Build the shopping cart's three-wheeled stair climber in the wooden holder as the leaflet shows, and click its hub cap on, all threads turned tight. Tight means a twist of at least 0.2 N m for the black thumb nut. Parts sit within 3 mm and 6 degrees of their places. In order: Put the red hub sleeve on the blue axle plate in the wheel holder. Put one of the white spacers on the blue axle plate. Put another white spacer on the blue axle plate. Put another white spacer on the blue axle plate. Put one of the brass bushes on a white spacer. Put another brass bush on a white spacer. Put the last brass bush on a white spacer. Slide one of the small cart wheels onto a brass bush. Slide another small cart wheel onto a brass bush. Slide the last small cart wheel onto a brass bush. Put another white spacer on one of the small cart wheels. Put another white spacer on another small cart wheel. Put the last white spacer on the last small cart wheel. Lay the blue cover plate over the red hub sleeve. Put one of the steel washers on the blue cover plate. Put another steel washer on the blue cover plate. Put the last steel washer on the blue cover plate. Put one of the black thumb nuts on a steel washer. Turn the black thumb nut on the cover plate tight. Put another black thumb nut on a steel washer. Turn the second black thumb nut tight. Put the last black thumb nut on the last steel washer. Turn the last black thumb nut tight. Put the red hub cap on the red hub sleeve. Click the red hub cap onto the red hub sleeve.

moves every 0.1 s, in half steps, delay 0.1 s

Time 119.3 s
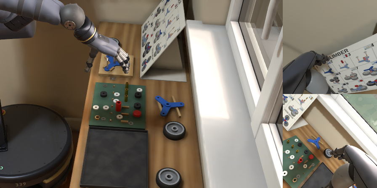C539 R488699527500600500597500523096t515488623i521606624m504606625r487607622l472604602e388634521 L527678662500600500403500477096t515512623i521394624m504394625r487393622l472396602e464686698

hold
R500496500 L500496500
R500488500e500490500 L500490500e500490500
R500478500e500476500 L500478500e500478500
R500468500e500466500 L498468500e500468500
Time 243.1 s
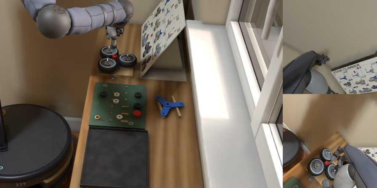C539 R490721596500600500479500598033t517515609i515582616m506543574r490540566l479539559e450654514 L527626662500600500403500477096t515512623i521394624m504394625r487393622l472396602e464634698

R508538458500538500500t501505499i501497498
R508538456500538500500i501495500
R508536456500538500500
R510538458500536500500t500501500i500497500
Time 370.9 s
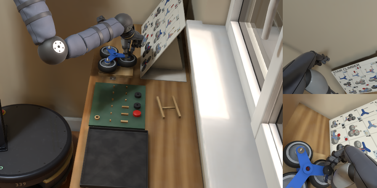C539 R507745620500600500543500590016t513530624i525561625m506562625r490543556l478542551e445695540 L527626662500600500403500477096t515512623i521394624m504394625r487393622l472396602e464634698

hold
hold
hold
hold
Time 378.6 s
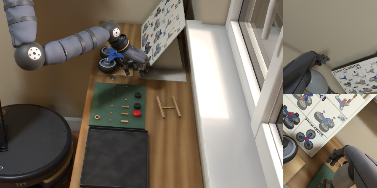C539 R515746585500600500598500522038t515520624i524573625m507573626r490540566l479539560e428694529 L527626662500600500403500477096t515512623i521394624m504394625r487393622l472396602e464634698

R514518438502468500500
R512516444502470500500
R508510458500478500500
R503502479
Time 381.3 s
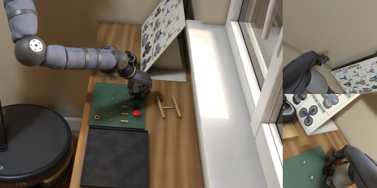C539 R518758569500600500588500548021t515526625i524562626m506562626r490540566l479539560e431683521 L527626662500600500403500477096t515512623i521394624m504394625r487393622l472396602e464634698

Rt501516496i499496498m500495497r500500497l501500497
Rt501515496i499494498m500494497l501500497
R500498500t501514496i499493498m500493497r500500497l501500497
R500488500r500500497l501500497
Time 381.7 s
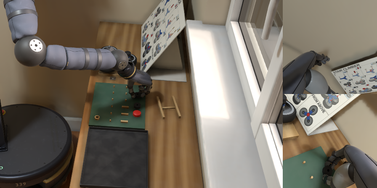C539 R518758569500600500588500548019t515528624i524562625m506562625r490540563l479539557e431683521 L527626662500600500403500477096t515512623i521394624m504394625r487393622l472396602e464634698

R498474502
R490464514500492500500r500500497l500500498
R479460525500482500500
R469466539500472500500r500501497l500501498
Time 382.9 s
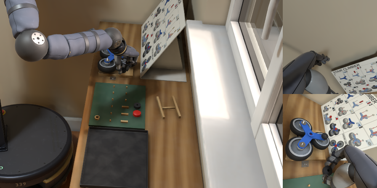C539 R501743590500600500553500584018t515528624i524562625m507562625r490542557l478541551e434676516 L527626662500600500403500477096t515512623i521394624m504394625r487393622l472396602e464634698

R460480550500466500500
R460478550502466500500
R460480550500466502500
R464482547500468502500
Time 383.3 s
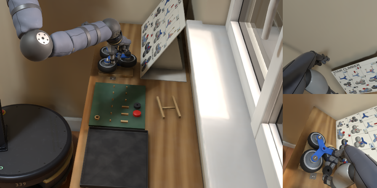C539 R493739600500600500530500595018t515528624i524562625m507562625r490542556l478542551e437677518 L527626662500600500403500477096t515512623i521394624m504394625r487393622l472396602e464634698

R469484541500472500500
R481490523500484500500
hold
R500500500
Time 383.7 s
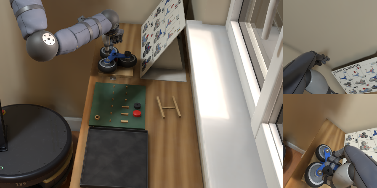C539 R487736609500600500511500599018t515528624i524562625m507562625r490542556l478542551e440679521 L527626662500600500403500477096t515512623i521394624m504394625r487393622l472396602e464634698

hold
R500504500
R500518502503500504500
R501530504503500506500
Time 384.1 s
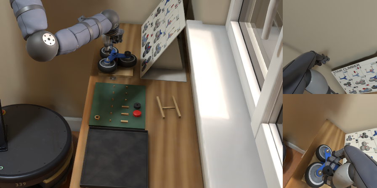C539 R487736608500600500511500599018t515528624i524562625m507562625r490542556l478542551e440679521 L527626662500600500403500477096t515512623i521394624m504394625r487393622l472396602e464634698

R501530504
R500524502
R500520500
R500516500
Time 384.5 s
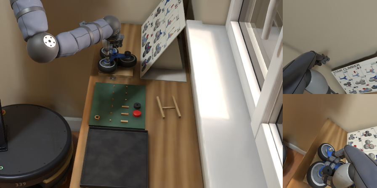C539 R487742609497600501511499599018t515528624i524562625m507562625r490542556l478542551e440682523 L527626662500600500403500477096t515512623i521394624m504394625r487393622l472396602e464634698

R500510500
hold
hold
R500502500500538500500
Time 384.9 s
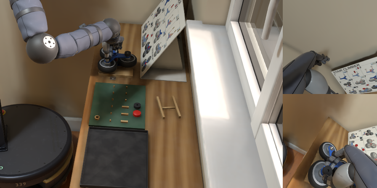C539 R487744609498600501511499599018t515528624i524562625m507561625r490542556l478542551e440683524 L527626662500600500403500477096t515512623i521394624m504394625r487393622l472396602e464634698

R500502500500576500500
R498502500500592500500e431536499
R498502500500596500500
R500502500500598500500
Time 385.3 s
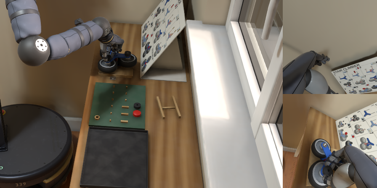C539 R487744609498600502552499586018t514528624i524561625m507561625r490542556l478542551e432686522 L527626662500600500403500477096t515512623i521394624m504394625r487393622l472396602e464634698

R500502500500598500500e406590578
R500502498500600498500
R500502498498600498500
R500502498498600500500t504514496m499494498r500501500
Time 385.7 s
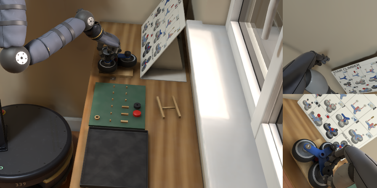C539 R487744609500600504595499531018t514528624i524561625m507561625r490542556l478542551e413703537 L527626662500600500403500477096t515512623i521394624m504394625r487393622l472396602e464634698

R500502498500594500500e461550628
R500502500498564500500
R500500500
hold
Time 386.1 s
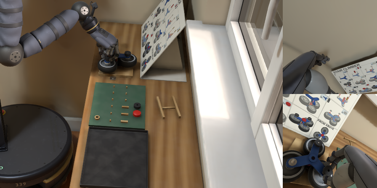C539 R487744609502600503596499471018t514528624i524561625m506561625r490543556l478542551e404714561 L527626663500600500403500477096t515512623i521394624m504394625r487393622l472396602e464634698

hold
Rt502511498m500495499
Rt501504499i499498499m500498499
R500502500t500499500i500501500m500501500
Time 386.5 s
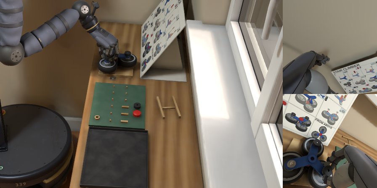C539 R487744609502600502595499469018t515528624i524561625m506561625r490543556l478542551e404714562 L527626662500600500403500477096t515512623i521394624m504394625r487393622l472396602e464634698

Rt500498500i500502500m500502500
Rt500497500i500503500m500503500
Rt500496500i500504500m500504500
Rt500495500i500508500m500508500r500500503l500499501
Rt500498500r500499504l501498505
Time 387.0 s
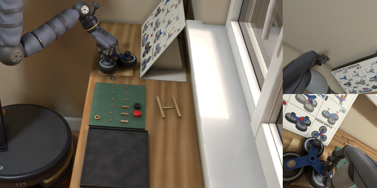C539 R487744609502600502595499469025t515524624i524565625m506565625r490543556l478542551e404714562 L527626662500600500403500477096t515512623i521394624m504394625r487393622l472396602e464634698

Rr500496505l500499504
Rm501502500r500498505l500499503
R500498500500496500500r500501504l501498503
R500500500500460498500r500501503l501498503
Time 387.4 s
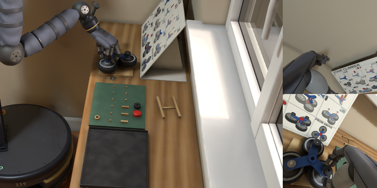C539 R487744609502600502595499469034t514522624i524572625m506571625r490540562l478540555e404714562 L527626662500600500403500477096t515512623i521394624m504394625r487393622l472396602e464634698

R500500500500416498500r500500502
R500500498498392498500l500500502e556432351
R500498498498386498500r500499501
R500498500500386500500l500501501
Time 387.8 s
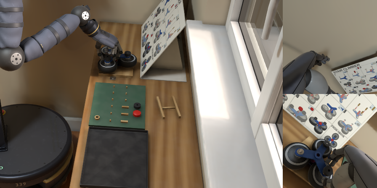C539 R487745609502600501598498518034t514522624i524572625m507572625r490541565l479538558e410706542 L527626663500600500403500477096t515512623i521394624m504394625r487393622l472396602e464634698

R500498502500388500500l500501501
R500498500500396500500
R502498498500406500500
R501498496500410500500
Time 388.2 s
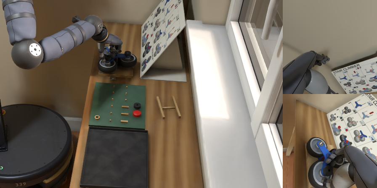C539 R487745609501600500555499584034t514522624i524572625m507572625r490540566l479539560e431686522 L527626662500600500403500477096t515512623i521394624m504394625r487393622l472396602e464634698

R502498498500408500500
R502498500502406502500
R500498502500398502500
R500498502500392502500
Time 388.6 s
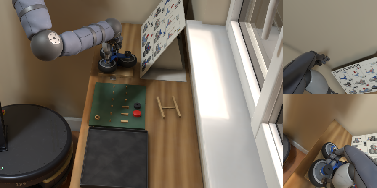C539 R487745608501600500491500600034t514522624i524572625m507572625r490540566l479539560e445679524 L527626662500600500403500477096t515512623i521394624m504394625r487393622l472396602e464634698

R500498502500388500500
R500498502500394500500
R500498502498432500500
R500498500
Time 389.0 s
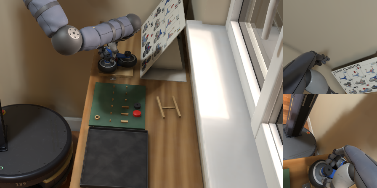C539 R487744609500600501423500563034t514522624i524572625m507572625r490540566l479539560e458682538 L528626662500600500403500477096t515512623i521394624m504394625r487393622l472396602e464634698

R498500498498496500500
hold
R500500500500492500500t501503500i500496500m500496500
R500500500500454500500t501504500
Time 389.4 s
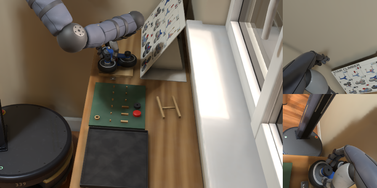C539 R487744609500600500416500554034t514522624i524572625m507572625r490540566l479539560e460682540 L527626662500600500403500477096t515512623i521394624m504394625r487393622l472396602e464634698

R500500500500414500500i500496500m500495500
R500500502498392500500t500503500i500495500m500495500
R500500502498402500500t500503500m500495500e550474558
R500498500498478500500i500495500m500495500
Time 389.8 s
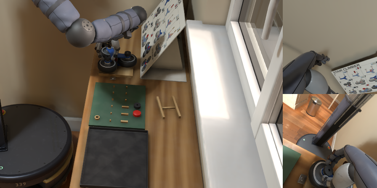C539 R487744609500600500400500505025t515526624i524567625m507566625r490540566l479539560e467682550 L528626662500600500403500477096t515512623i521394624m504394625r487393622l472396602e464634698

R500498498500562500500t500498500i500495500m500495500e485492462
R497502496500604500500t500502500i499499500m500499500
R499500496500612500500t501509498i499499499m499498498r500500498l500500498
R500500500500612500500t501514497i499496498m499495497r500500497l501500497
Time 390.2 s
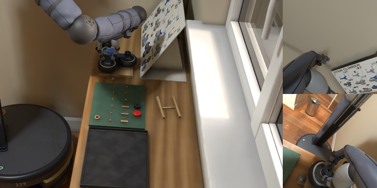C539 R486744609500600499404500527021t515526624i524562626m507563626r490540566l479539560e466679546 L527626662500600500403500477096t515512623i521394624m504394625r487393622l472396602e464634698

R500500502500612500500i499495498m499493497r500500497
R500500502502614500500t502512497i499494499m500491497r500500497l501501497
R500500500502612498500r500500497
R500498500500608498500t501510498i499495499r500500497l500500498e432494443
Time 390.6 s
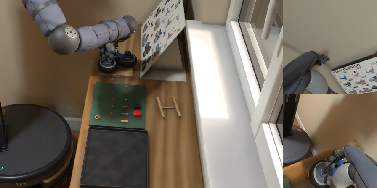C539 R486745609499600499454500589018t515529624i524561625m506564625r490540562l479539556e453679530 L527626663500600500403500477096t515512623i521394624m504394625r487393622l472396602e464634698

R500500500500602500500t500512497r500500497l500500498e420520465
R500500500502598500500l500500498e407548487
R500500498500596498500r500501498l500501498e408558505
R500500500500598498500l500501498
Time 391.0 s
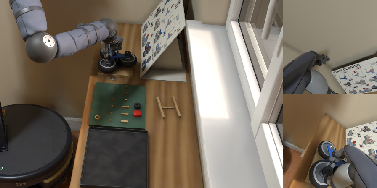C539 R486744609499600500528500596018t515529624i523561625m507564625r491540559l479540553e437682522 L528626662500600500403500477096t515512623i521394624m504394625r487393622l472396602e464634698

R500500500500604500500e406582553
R502500500500610500500r499501499l500501499
R502500498498614500500
R500500498498614500500
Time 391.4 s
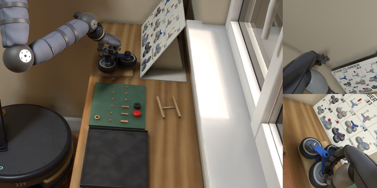C539 R486744609500600502586499551018t515529624i523561625m507564625r490541557l478541552e417699532 L527626662500600500403500477096t515512623i521394624m504394625r487393622l472396602e464634698

R500500498498612500500r500501499
R500500498496592501500
R498500500496550501500
hold
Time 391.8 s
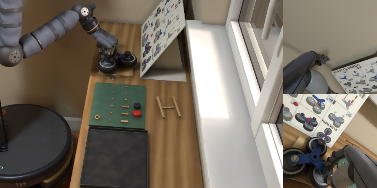C539 R487744609500600501597500476018t515529624i524562625m507564625r490542556l478542551e403714561 L527626663500600500403500477096t515512623i521394624m504394625r487393622l472396602e464634698

hold
hold
Rt500506498i499497499m500495498
Rt500501500i500499500m500499500
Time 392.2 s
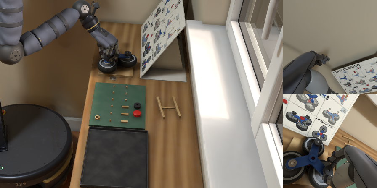C539 R487744609501600500595500469018t516529624i524562625m507564625r490542556l478542551e403714564 L528626662500600500403500477096t515512623i521394624m504394625r487393622l472396602e464634698

Rt500499500i500501500m500501500
Rt500497500i500503500m500503500
Rt499496500i500504500m500504500
Rt499494500i500508500m500507500r500499502l500499501
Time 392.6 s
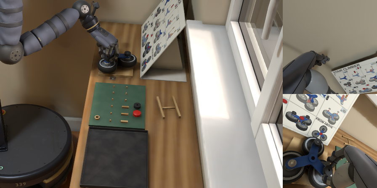C539 R487744609501600500595500469022t516527624i524564625m507566626r490542556l478542551e403714564 L527626662500600500403500477096t515512623i521394624m504394625r487393622l472396602e464634698

Rt499496500i500508500m500505500r500500504
Ri500505500r500499503l501498505
Ri500501500r500499506l500500504
R500500500l500499503
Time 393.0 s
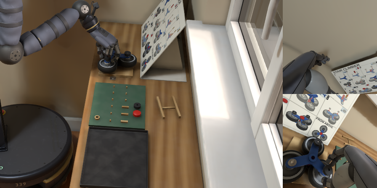C539 R486744609500600500595500469035t515522624i524572626m507572626r490542560l478540553e403714564 L527626662500600500403500477096t515512623i521394624m504394625r487393622l472396602e464634698

R500500500500478500500r500499505l500500502
R500500500500436500500r500500502e521472406
R500500498500402500500r500500502l500500502
R500500498502390500500
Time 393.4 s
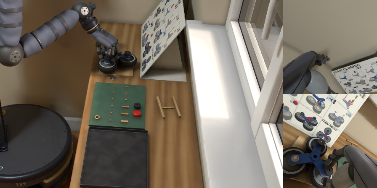C539 R487745609500600500599500490035t515522624i524572625m507572626r490540565l478540557e405712555 L527626663500600500403500477096t515512623i521394624m504394625r487393622l472396602e464634698

R500500500502388502500
R500498502502386502500l501500501
R500498500502390500500
R500498498502400500500
